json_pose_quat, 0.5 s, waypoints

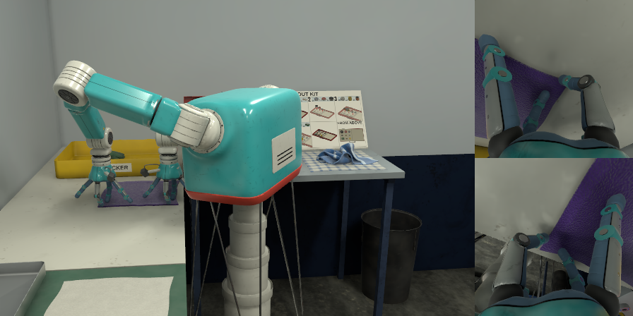R 247 81 19, -1 0 -100, 27 -96 -1, 24, tips 0 -19 123, 90 0 114, 0 19 123, -92 0 112. L 432 194 18, 0 1 -100, -26 97 1, 25, tips 0 19 123, 92 0 112, 0 -19 123, -96 0 108. Base. Camera -632 1341 573, 43 -86 -26, -89 -45 0
{"right": {"position": [0.247, 0.081, 0.019], "rotation": [0.003, -0.991, -0.135, 0.006], "gripper": 0.024, "thumb": [0.000, -0.019, 0.123], "index": [0.090, 0.000, 0.114], "middle": [0.000, 0.019, 0.123], "ring": [-0.092, 0.000, 0.112]}, "left": {"position": [0.432, 0.194, 0.018], "rotation": [0.002, 0.131, -0.991, -0.004], "gripper": 0.025, "thumb": [0.000, 0.019, 0.123], "index": [0.092, 0.000, 0.112], "middle": [0.000, -0.019, 0.123], "ring": [-0.096, 0.000, 0.108]}, "base": [0.000, 0.000, 0.000]}

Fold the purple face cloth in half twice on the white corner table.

{"right": {"position": [0.247, 0.081, 0.012], "gripper": 0.025, "index": [0.094, 0.000, 0.110], "ring": [-0.096, 0.000, 0.108]}, "left": {"position": [0.432, 0.194, 0.012], "index": [0.096, 0.000, 0.108]}}
